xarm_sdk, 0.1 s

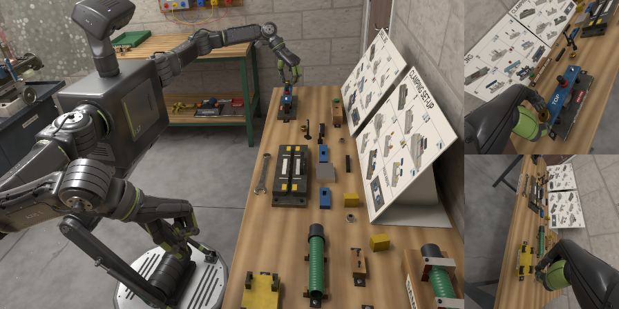R 454 -449 201, 35 -20 -91, 40 91 -4, 0, tips 14 37 123, 19 48 125, 6 44 68, -10 41 60, -22 40 55. L 423 602 98, -2 -1 -100, -93 38 1, 26, tips 17 -26 124, 23 -66 125, 6 -67 125, -9 -40 61, -21 -40 55. Base. Camera 748 -838 703, -34 77 -54, 94 33 -12
right.set_servo_cartesian([453.6, -448.7, 201.2, -177.4, 23.7, 157.2])
right.set_gripper_position(0)
right.move_thumb(13.9, 37.4, 123.2)
right.move_index(18.8, 48.2, 124.7)
right.move_middle(6.1, 43.8, 68.1)
right.move_ring(-9.8, 41.4, 60.3)
right.move_little(-21.8, 39.6, 54.8)
left.set_servo_cartesian([423.1, 602.4, 98.2, 179.3, -0.9, -112.1])
left.set_gripper_position(232)
left.move_thumb(16.9, -25.6, 123.9)
left.move_index(23.4, -66.4, 124.8)
left.move_middle(5.9, -67.2, 124.9)
left.move_ring(-9.3, -40.2, 60.7)
left.move_little(-21.3, -39.7, 54.6)
base.move(0.0, 0.0, 0.0)

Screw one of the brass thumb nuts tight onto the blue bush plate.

right.set_servo_cartesian([451.9, -448.9, 201.9, -177.4, 23.7, 157.2])
right.move_thumb(14.8, 40.2, 122.3)
right.move_index(18.3, 50.2, 124.7)
right.move_middle(6.1, 43.8, 68.0)
right.move_ring(-10.0, 41.6, 60.5)
right.move_little(-21.0, 40.1, 55.5)
left.set_servo_cartesian([422.4, 602.1, 98.7, 179.6, -0.5, -90.3])
left.set_gripper_position(212)
left.move_thumb(16.8, -27.8, 123.4)
left.move_index(23.3, -66.1, 124.6)
left.move_middle(5.9, -67.2, 124.8)
left.move_ring(-9.4, -40.7, 60.3)
left.move_little(-20.7, -39.4, 54.0)
